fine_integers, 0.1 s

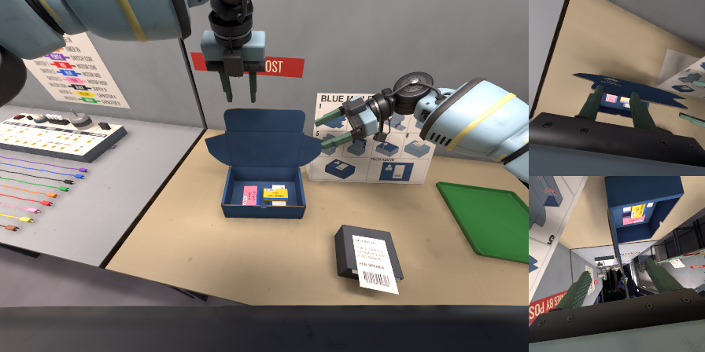R 592 -166 219, 3 85 -52, -100 -1 -6, 90. L 589 53 326, 28 0 -96, -2 -100 -1, 45. Base. Head 0 48. Camera 170 -1 508, 67 0 -74, 0 -100 0
59242,-16579,21947,-16202,15577,8414,9007,58889,5281,32569,-31051,335,-4364,4488,0,0,0,-25,8382

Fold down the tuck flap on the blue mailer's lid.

59327,-13281,19921,-16252,15532,8329,9007,60146,640,33101,-31002,329,-4716,4488,-11,18,0,-33,8381
